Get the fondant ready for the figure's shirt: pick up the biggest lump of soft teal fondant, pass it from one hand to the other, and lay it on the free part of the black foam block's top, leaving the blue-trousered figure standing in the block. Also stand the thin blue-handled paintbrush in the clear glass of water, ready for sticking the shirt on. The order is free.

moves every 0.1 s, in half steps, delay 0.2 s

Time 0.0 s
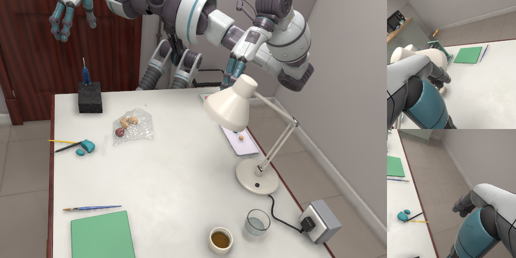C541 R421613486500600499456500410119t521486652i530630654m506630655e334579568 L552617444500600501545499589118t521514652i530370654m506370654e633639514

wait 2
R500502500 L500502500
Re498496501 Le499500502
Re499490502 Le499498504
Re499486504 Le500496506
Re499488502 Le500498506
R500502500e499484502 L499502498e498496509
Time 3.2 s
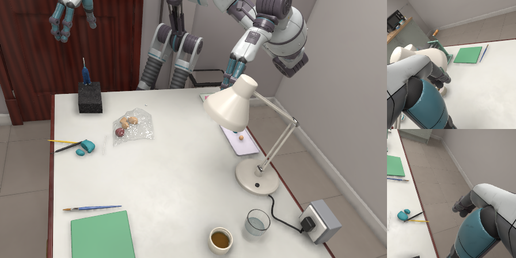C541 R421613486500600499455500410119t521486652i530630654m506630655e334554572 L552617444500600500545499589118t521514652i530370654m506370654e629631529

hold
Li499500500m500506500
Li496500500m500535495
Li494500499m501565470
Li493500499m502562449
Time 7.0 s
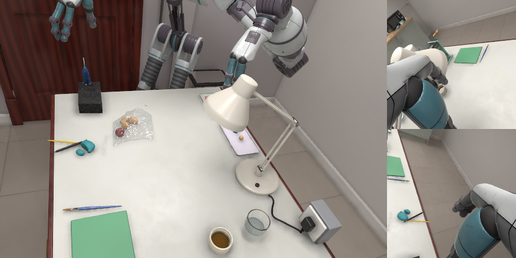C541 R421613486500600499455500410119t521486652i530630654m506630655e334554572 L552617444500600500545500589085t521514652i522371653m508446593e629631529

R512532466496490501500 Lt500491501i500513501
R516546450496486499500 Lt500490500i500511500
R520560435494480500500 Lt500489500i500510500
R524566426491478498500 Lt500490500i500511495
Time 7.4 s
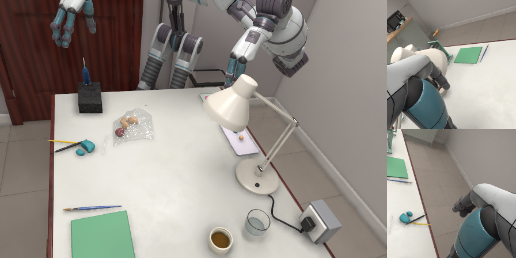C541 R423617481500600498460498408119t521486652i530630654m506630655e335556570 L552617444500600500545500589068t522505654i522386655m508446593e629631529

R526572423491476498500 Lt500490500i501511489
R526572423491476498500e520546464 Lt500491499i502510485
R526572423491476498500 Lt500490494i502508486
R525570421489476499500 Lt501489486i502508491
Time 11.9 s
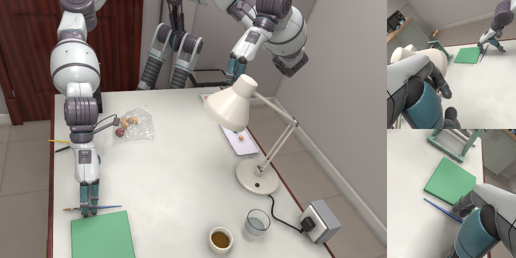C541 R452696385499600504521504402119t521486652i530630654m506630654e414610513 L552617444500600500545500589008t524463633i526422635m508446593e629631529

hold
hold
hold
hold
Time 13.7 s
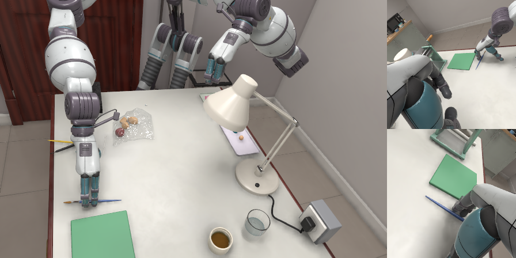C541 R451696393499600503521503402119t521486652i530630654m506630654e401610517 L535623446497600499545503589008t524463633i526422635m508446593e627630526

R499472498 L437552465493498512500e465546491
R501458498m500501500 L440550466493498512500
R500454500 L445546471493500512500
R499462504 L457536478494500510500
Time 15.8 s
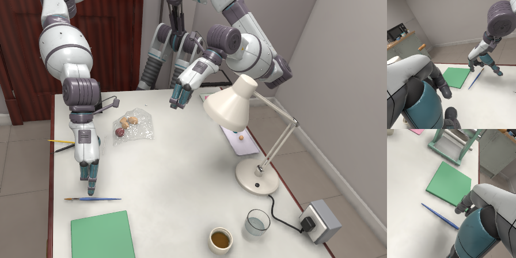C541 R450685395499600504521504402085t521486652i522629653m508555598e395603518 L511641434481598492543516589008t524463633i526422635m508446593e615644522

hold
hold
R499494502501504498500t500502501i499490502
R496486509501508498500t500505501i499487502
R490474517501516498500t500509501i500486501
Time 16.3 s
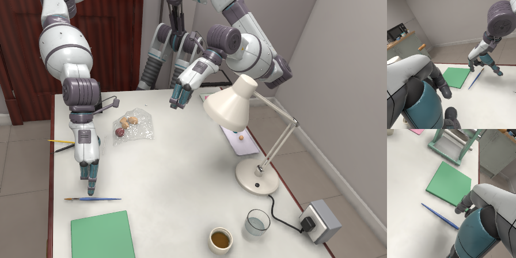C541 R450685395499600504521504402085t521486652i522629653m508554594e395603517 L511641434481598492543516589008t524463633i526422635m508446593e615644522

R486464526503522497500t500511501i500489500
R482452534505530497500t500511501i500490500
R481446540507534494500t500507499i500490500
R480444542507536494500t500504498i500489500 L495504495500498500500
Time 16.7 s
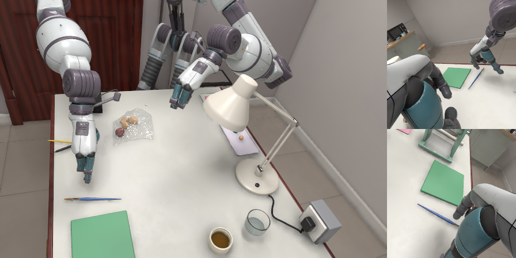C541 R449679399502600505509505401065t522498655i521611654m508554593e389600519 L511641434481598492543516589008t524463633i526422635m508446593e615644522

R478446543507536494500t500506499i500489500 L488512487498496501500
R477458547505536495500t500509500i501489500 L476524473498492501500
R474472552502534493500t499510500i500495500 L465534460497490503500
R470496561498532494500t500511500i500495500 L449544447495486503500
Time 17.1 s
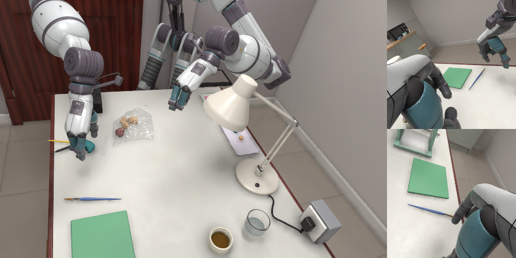C541 R445668408508599508483509402050t522506653i521597654m508554593e380592523 L510643432481598491541516590008t524463633i526422635m508446593e614645522

R468514568496532493500t500511500 L440554437493482504500
R465530573492530494500t500511500i500497500 L435558432493480504500
R464538575490530494500t500502500i500497500m500500499 L435558432495480503500
R467542579490530494500t501510499i502486498m500500497 L435558432497480503500
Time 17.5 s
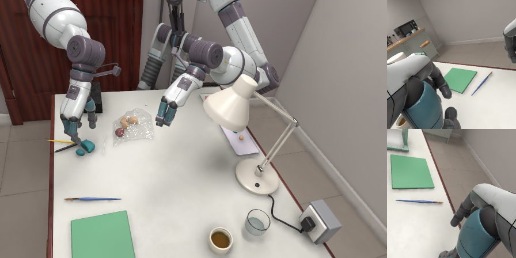C541 R439668421514599502461508408034t521519653i522592654m508554593e369591530 L499652421479597486531520593008t524463633i526422635m508446593e603653517

R468542576488530493500t500501500i500499500m501500500 L436558430501480502500
R469542570488528495500t500503500m500500501 L436558430504478501500
R472544561491524496500 L436558428508476498500
R482546544495518497500 L436560428512474497500
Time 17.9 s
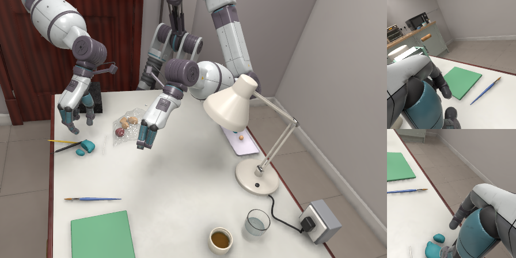C541 R432675436518598490443502418024t522525653i523586654m509554592e357598541 L486664407480597484518519596008t524463633i526422635m508446593e584662511

R492546527497512497500 L438560427514474496500
R501542510 L440560429514474496500
R504536501500502500500 L443558430514476496500
R505524497 L450560443510480497500
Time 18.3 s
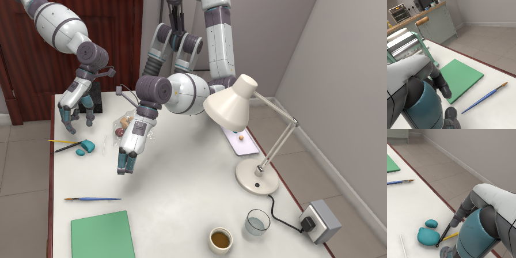C541 R429684444519597483433500425026t522525653i522590654m508554593e353606548 L473676392484598491501510600008t524463633i526422635m508446593e561665502

R503516497 L464562456508484498500
L479560474504490499500
L490550486
L499538496
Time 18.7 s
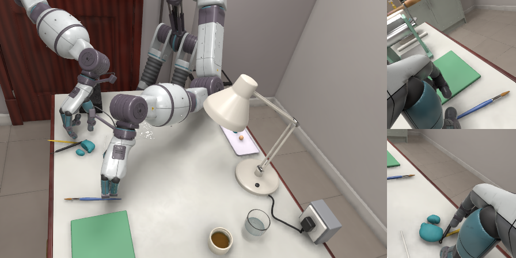C541 R430689443519597483433500426026t522525653i522590654m508554593e354609547 L464689382486599497488501599008t524463633i526422635m508446593e542663496

L500524500
L500510500
hold
hold
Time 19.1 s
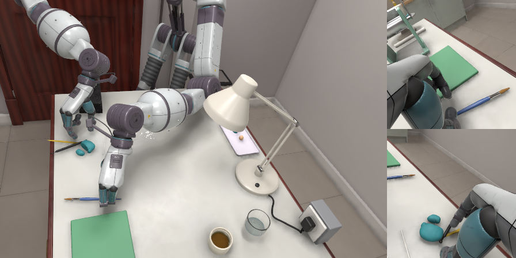C541 R430689443519597483433500426026t522525653i522590654m508554593e354609547 L463696381486599497487502599008t524463633i526422635m508446593e539664497

L500500500500498500500
L498504501
L496506501
L495508503
L495508503
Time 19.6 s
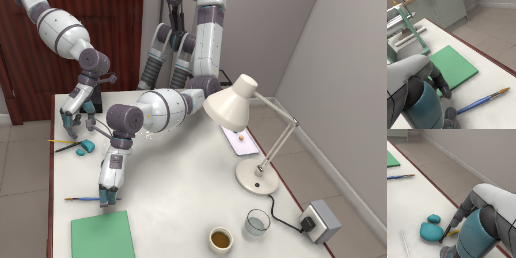C541 R430689443519597483433500426026t522525653i522590654m508554593e354609547 L463696381486599496486502599008t524463633i526422635m508446593e539665497

L495510503500498500500
L495508503
L493508504e499500498
L494508502
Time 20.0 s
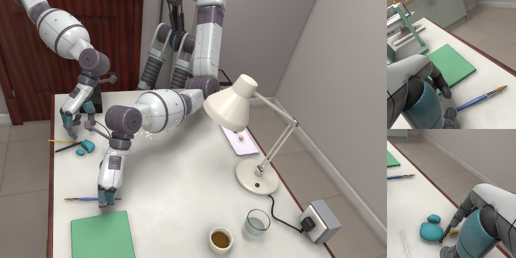C541 R430689443519597483433500426026t522525653i522590654m508554593e354609547 L462698381486599496486502599008t524463633i526422635m508446593e538665498

L494508502500498500500
R500500500 L495508503
L497510503
L500510500
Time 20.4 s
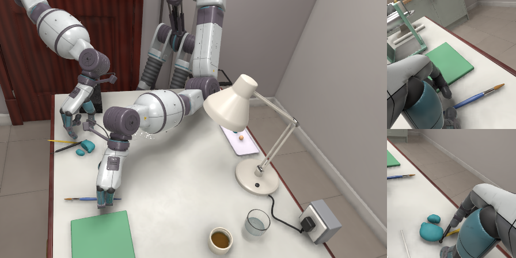C541 R430689443519597483433500426026t522525653i522590654m508554593e354609547 L461700382486599496485502599008t524463633i526422635m508446593e538666498

L500510500
L500510500
L500512500
L500510500
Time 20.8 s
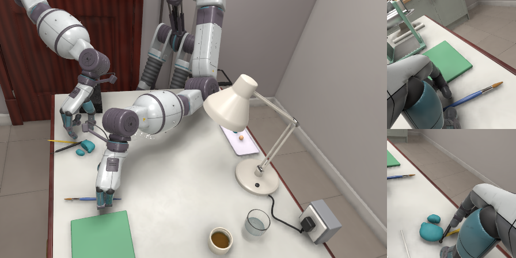C541 R430689443519597483433500426026t522525653i522590654m508554593e354609547 L460701382486599496484502599008t524463633i526422635m508446593e537666498

L500510500
L500510500
L500500500
hold
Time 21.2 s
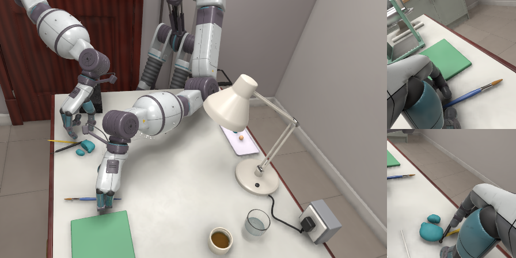C541 R430689443519597483433500426026t522525653i522590654m508554593e354609547 L460703382486599496484502599008t524462633i526422635m508446593e537666499

hold
hold
hold
hold
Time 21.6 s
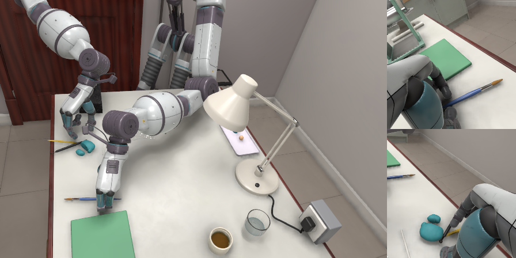C541 R430689443519597483433500426026t522525653i522590654m508554593e354609547 L460703382486599496484502599008t524462633i526422635m508446593e537667499

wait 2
L500502500t500499500i500502500
Lt500495500i500505500
hold
Li501505500
Lt500498500i501505500
Lt500498500i501505500
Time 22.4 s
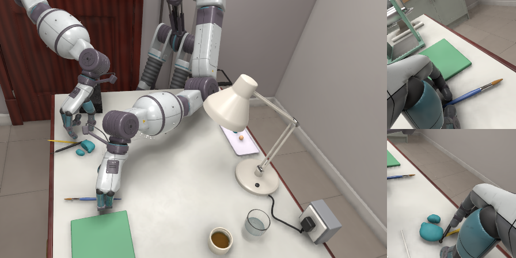C541 R430689443519597483433500426026t522525653i522590654m508554593e354609547 L460704382486599496484502599001t524458633i527426635m508446593e537667499

Lt500497500i500505500
Lt500497500i500505500
Lt500496500
Lt500500501i500501500
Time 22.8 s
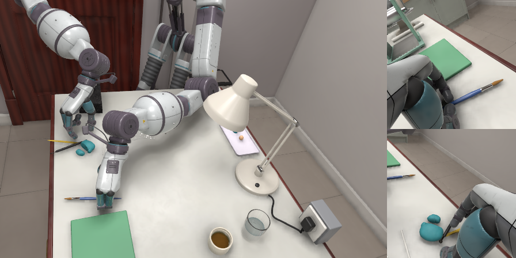C541 R430689443519597483433500426026t522525653i522590654m508554593e354609547 L460704382486599496484502599000t524455633i527432635m508446593e537667499

Lt500499500i500501499m500500499
Lt501498499i501503498m500501496
hold
Lt501497498i501504498m500500496
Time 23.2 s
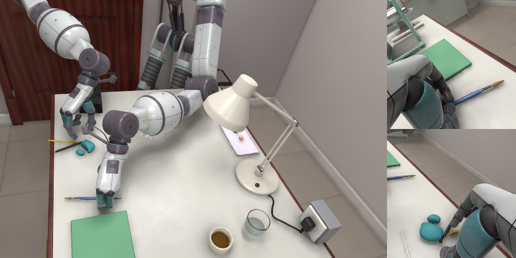C541 R430689443519597483433500426026t522525653i522590654m508554593e354609547 L460703382486599496484502599000t524454633i528433635m509446592e537667499

Lt500497499m500500496
Lm500500496
Lm500500496
hold
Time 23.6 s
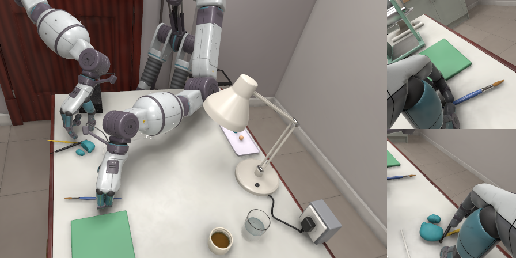C541 R430689443519597483433500426026t522525653i522590654m508554593e354609547 L460703382486599496484502599000t525454633i528434635m509446587e537667499

L498500501m500500497
L498496501
L500490500m500499498
L500484500
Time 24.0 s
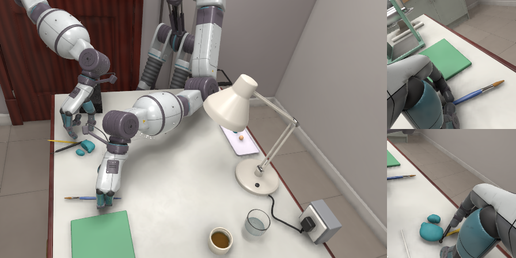C541 R430689443519597483433500426026t522525653i522590654m508554593e354609547 L460703382486599496484502599000t524454633i528434635m509446583e537667499

L500474500
L502464499499500498500
L514452498497500495500
L529446499494500491500
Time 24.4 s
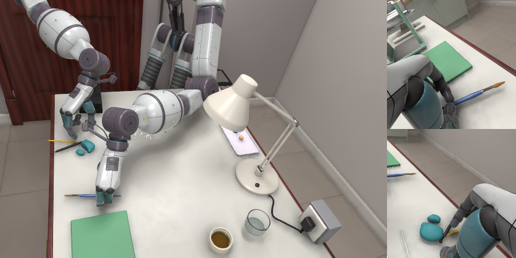C541 R430689443519597483433500426026t522525653i522590654m508554593e354609547 L460699382486599496484502599000t524454633i528434635m509445581e537666498

L549444500490498484500
L566446499486498477500
L582450499485498473500
L591454499482498470500e572486498
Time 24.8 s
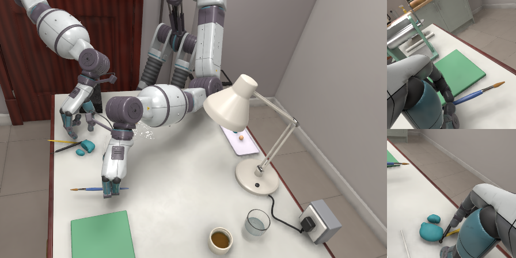C541 R430689443519597483433500426026t522525653i522590654m508554593e354609547 L468688382495599490484509598000t524454633i528434635m509445581e541665497

L595454500481498468500e576482499
L595456500481498468500e575482501
L597456498482496470500e571482504
L598464502481496468500e570482507
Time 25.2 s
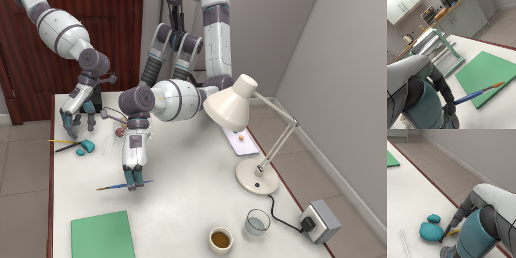C541 R430689443519597483433500426026t522525653i522590654m508554593e354609547 L487678381516596477487526596000t524454633i528434635m509445581e555662497

L598470504483494467500e571482511
L600476505485492467500e569480511
L603482506485490467500e568480514
L603484508485490467500e567478518
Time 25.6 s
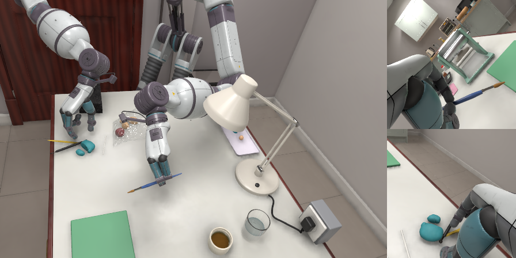C541 R430689443519597483433500426026t522525653i522590654m508554593e354609547 L508671381537586465491541591000t524454633i528434635m509445581e570658498

L603486508485490467500e565478518
L603484506485488467500e560476517
L600486505487488466500e555474513
L595480500490488468500e550472510
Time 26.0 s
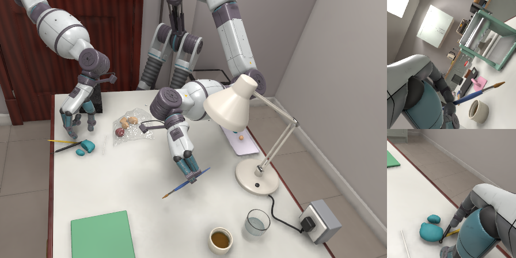C541 R430689443519597483433500426026t522525653i522590654m508554593e354609547 L531666382558571460496552585000t524454633i528434635m509445581e584654501

L590482497492488469500e543472505
L588480496494488469500
L585476493494488470500
L585476493494488470500
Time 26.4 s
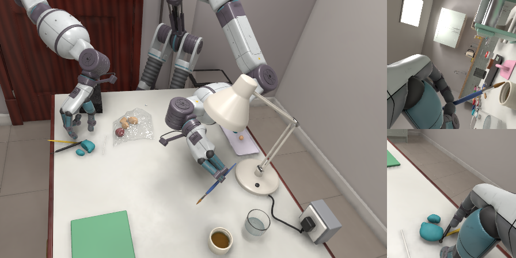C541 R430689443519597483433500426026t522525653i522590654m508554593e354609547 L551662382575553460502558581000t524454633i528434635m509445581e595648504

L585478493494488470500
L583480493496488470500e532468502
L579480492495490474500
L566482493496490478500
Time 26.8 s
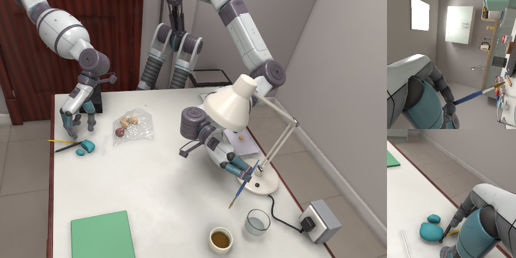C541 R430689443519597483433500426026t522525653i522590654m508554593e354609547 L569656381587534465508561579000t524454633i528434635m509445581e602643505

L547490496498494484500
L529492499499496490500
L515494500498498494500
hold
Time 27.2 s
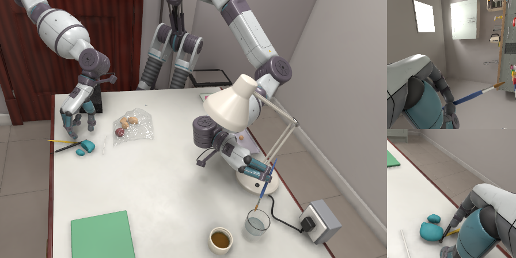C541 R430689443519597483433500426026t522525653i522590654m508554593e354609547 L582653380593521470512561578000t524454633i528434635m509445581e606638505

hold
hold
L503506495503496503500
L506512490505492505500
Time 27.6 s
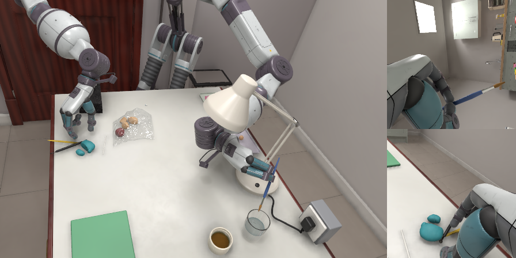C541 R430689443519597483433500426026t522525653i522590654m508554593e354609547 L583652380594519470513561578000t524454633i528434635m509445581e607637505

L510520483510488508500
L511530479515484511500
L507538478516482512500
L501546479516482512500
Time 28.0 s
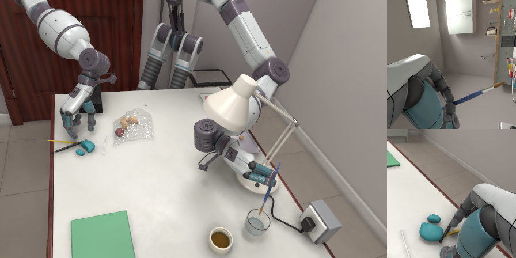C541 R430689443519597483433500426026t522525653i522590654m508554593e354609547 L585655378594524477505557582000t524454633i528434635m509445581e604639504

L498548478514484513500e448518474
L496550478513486511500e448514474
L495546483511488510500e455512479
L495542487508492506500
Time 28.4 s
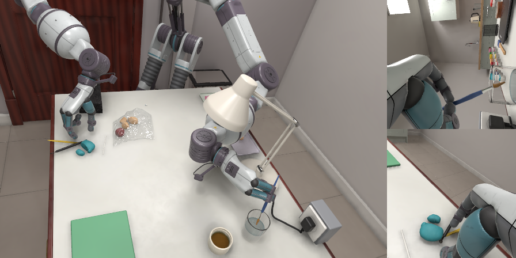C541 R430689443519597483433500426026t522525653i522590654m508554593e354609547 L585665374594534493490548587000t524454633i528434635m509445581e593644499

L497532488
L498524492501500502500t501497498i500503499m500500499
L499516496501500502500
L499510496
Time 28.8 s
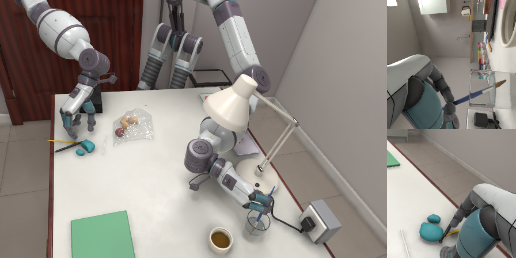C541 R430689443519597483433500426026t522525653i522590654m508554593e354609547 L584673371593537499484543589000t524454633i528434635m509445581e585646495

L499506496
hold
L500500500
hold
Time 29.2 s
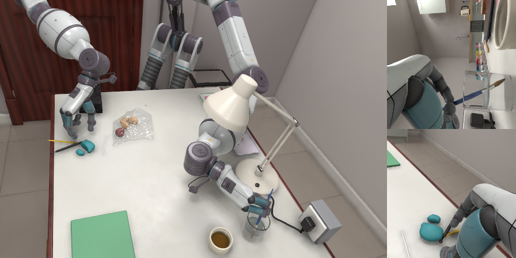C541 R430689443519597483433500426026t522525653i522590654m508554593e354609547 L584675370593537499483543589000t525454633i528434636m509445581e583647494

Li500502499
Lt500499500i500501500
Lt500501500i500499500
hold
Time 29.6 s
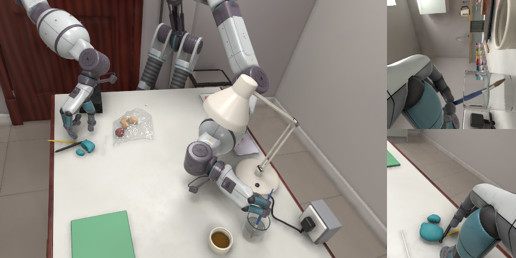C541 R430689443519597483433500426026t522525653i522590654m508554593e354609547 L584675370593537499483543589000t525454633i528434636m509445581e583647495

Lt500501500i500499500
Lt500503500i499495500m500501504
Lt500507500i499491500m500500507
Lt500508500i499490499m500500508
